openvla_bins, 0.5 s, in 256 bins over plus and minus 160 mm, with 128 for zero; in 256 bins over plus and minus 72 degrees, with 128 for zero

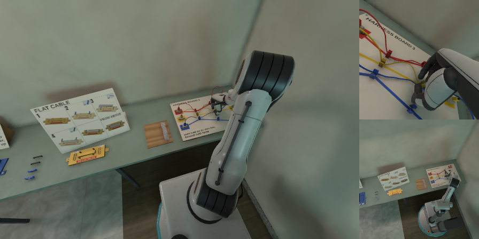R 257 -65 990, 0 61 79, -18 -78 60, 5, tips 24 47 155, 25 86 157, 9 62 105, -14 57 94, -30 55 84. Base. Camera 1580, 0 -62 -78

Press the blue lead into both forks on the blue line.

126 140 147 128 137 128 3 128 131 128 128 126 128 128 128 129 128 128 127 128 128 128 128 128 128
